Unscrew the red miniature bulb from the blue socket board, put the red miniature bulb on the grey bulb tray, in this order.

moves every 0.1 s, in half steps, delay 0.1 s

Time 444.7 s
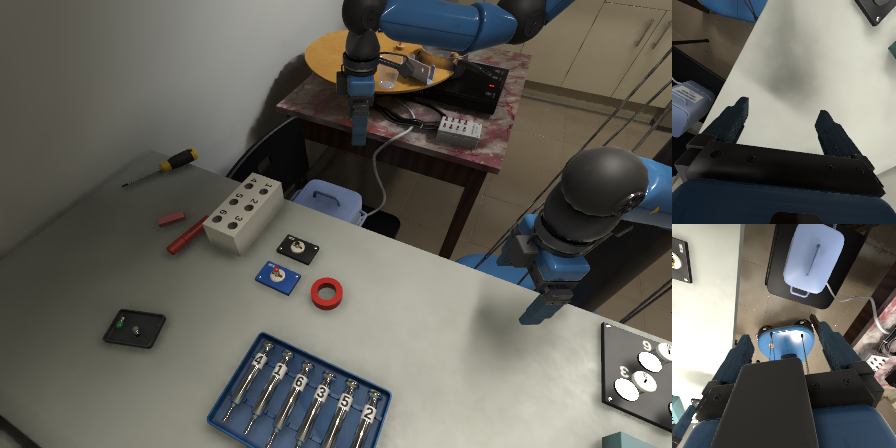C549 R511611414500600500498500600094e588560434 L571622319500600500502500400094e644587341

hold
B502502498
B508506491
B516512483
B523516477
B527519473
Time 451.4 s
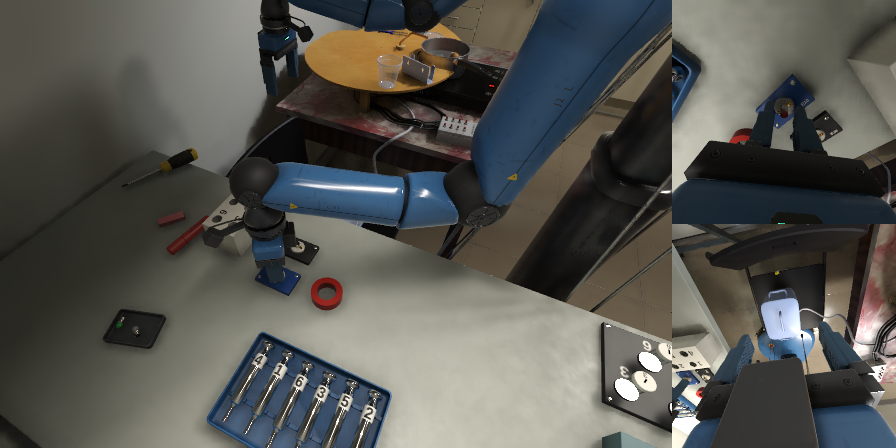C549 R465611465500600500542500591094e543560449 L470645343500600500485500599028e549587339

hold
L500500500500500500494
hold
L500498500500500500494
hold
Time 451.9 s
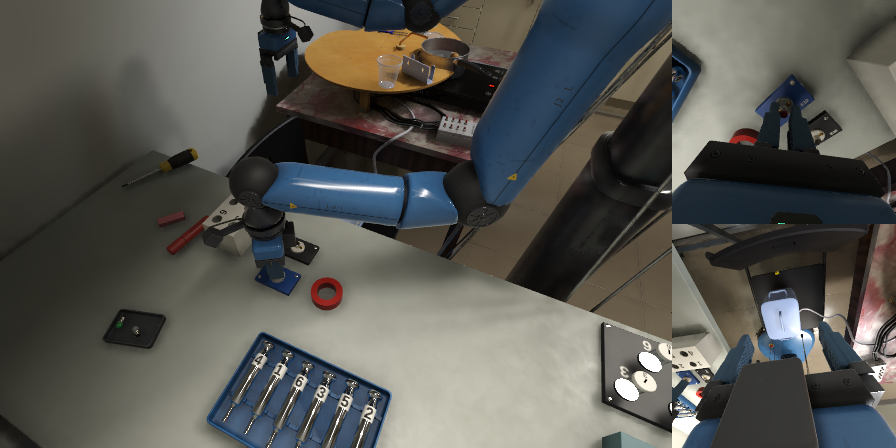C549 R465611465500600500542500591094e543560449 L470645343500600500485500599016e549587339

L500498500502500500497
hold
L500498500500500502497
hold
hold
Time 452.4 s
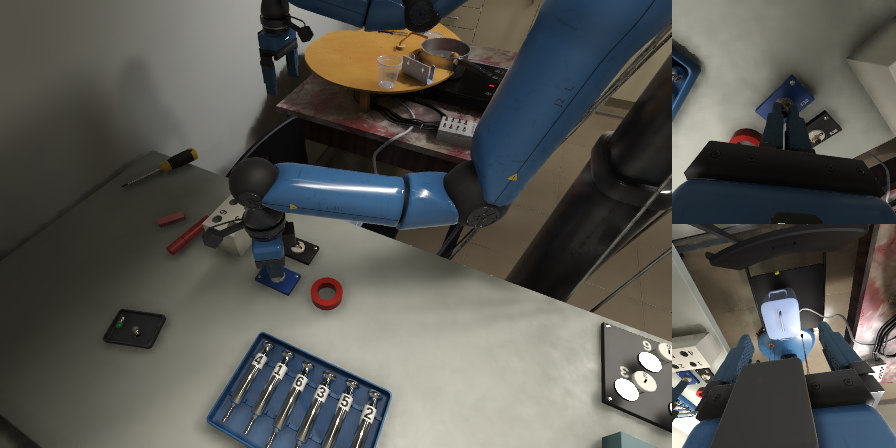C549 R465611465500600500542500591094e543560449 L470645343500600500485500599010e550587339

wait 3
L500496500
hold
hold
R502498500 L500496500500452500500
L500496500500406500500
L500496500500392500500
L500496500500392500500
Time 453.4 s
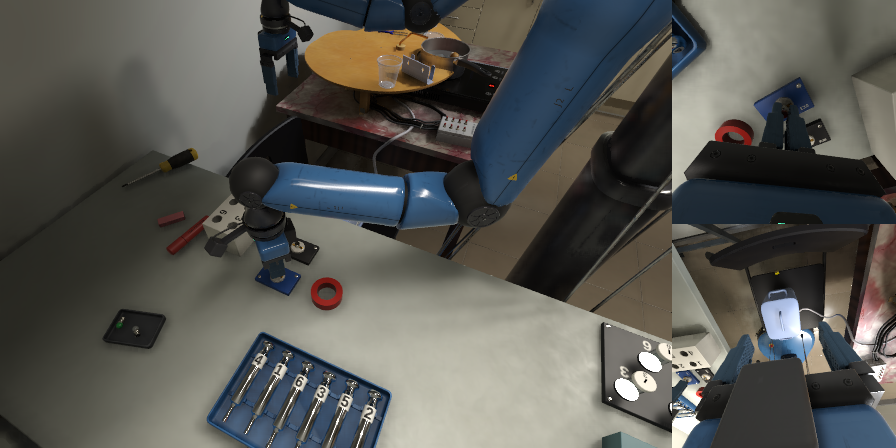C549 R465611465500600500542500591094e543560449 L470645343500600500461500592010e550587339

L500496500500390500500
L500496500500390500500
L500496500500390500500
L500496500498390500500
L500496500498390500500
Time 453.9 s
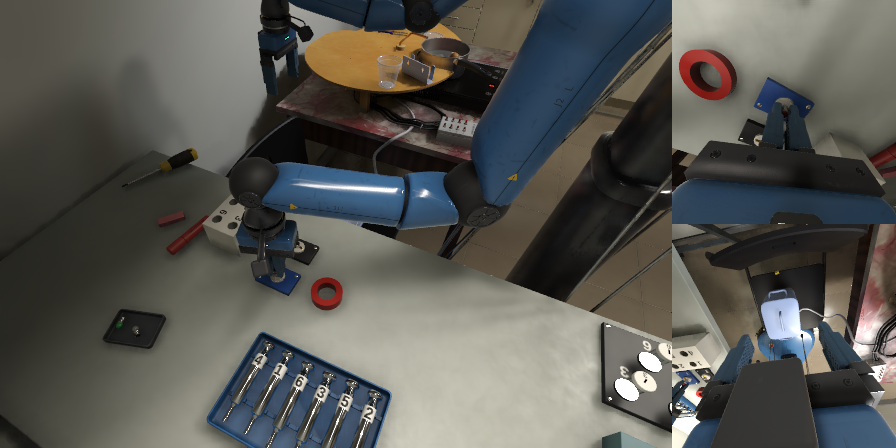C549 R465611465500600500542500591094e543560449 L470645343500600501400500502010e550587339

L500496500500392500500
L502496500500392502500
L502496500500390500500
L502496500500390500500
L502496500500390500500
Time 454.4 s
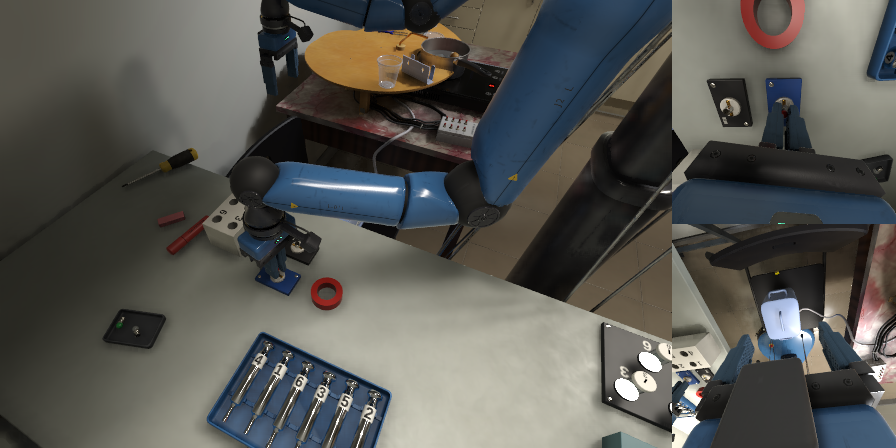C549 R465611465500600500542500591094e543560449 L470645343500600500448500415010e550587339

L502496500500390500500
L502496500500390500500
L502496500500392500500
L502496500500392500500
L502496500500390500500
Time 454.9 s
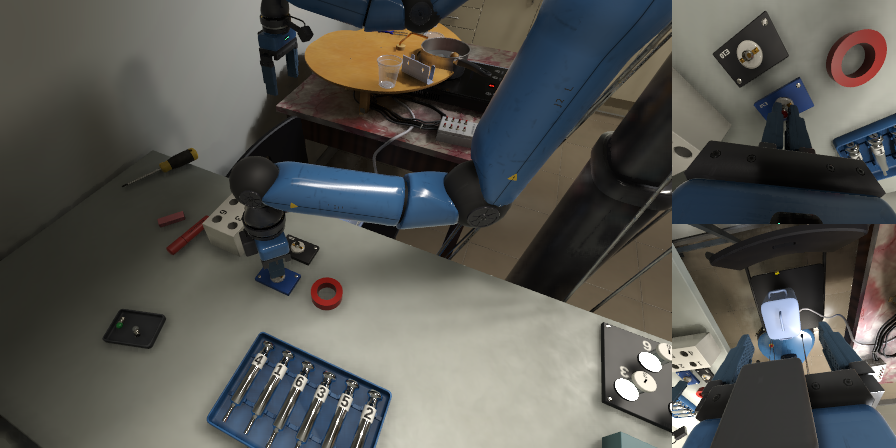C549 R465611465500600500542500591094e543560449 L470645343500600500548500412010e550587339

L502496500500390500500
L502496500500390500500
L502496500500390500500
L502496500500390500500
L502496500500390500500
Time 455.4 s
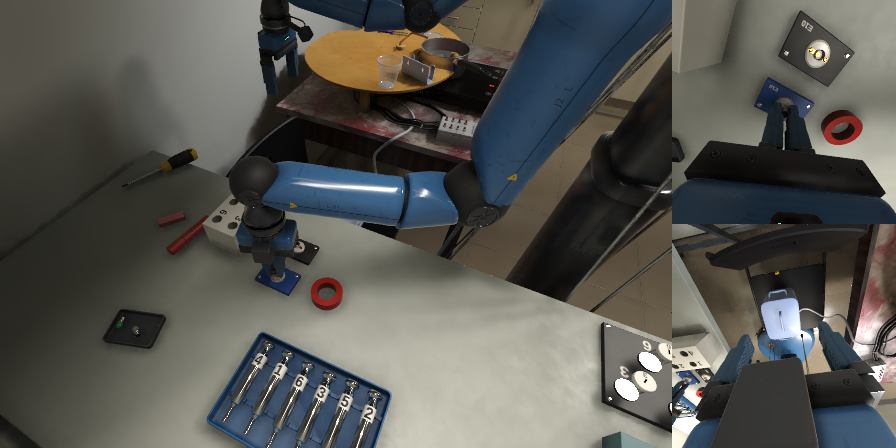C549 R465611465500600500542500591094e543560449 L470644343500600500600500498010e550587339

L500498500500390500500
L500498500500392500500
L500498500500392500500
L500498500500398500507
L500498500500436500500
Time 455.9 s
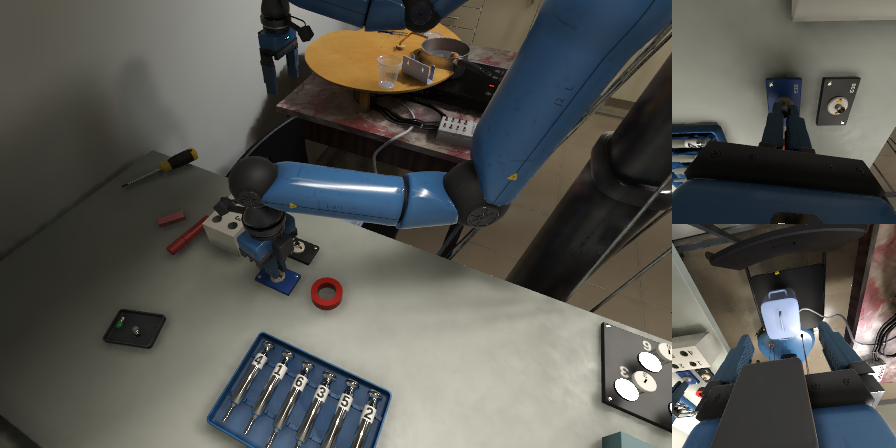C549 R465611465500600500542500591094e543560449 L470644343501600500552500585010e549587339

L500498500500478502500
L502498500
L502500500500508500500
L500500500500546500500
L500500500500588500500
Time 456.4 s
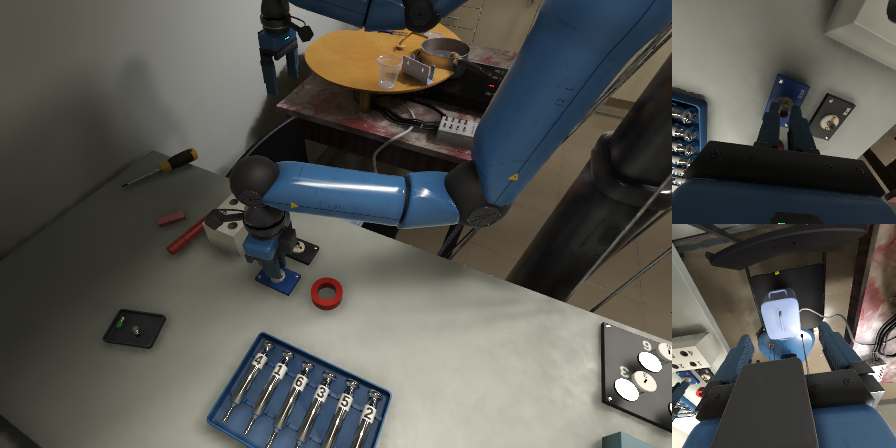C549 R465611465500600500542500591094e543560449 L470644343500600500528500596017e550587339

L500498500500608500500
L502498500500610500500
L502500500500610500500
L500500500500608500500
L500500500500608500500
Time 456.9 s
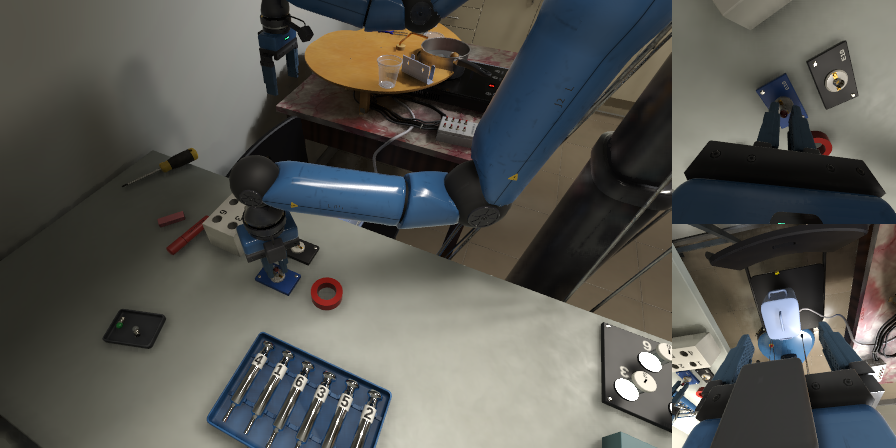C549 R465611465500600500542500591094e543560449 L470644343500600500595500532017e550587339

L500500500500610500500
L500500500500610500500
L500498500500610500500
L500498500500610500500
L500500500500610500500
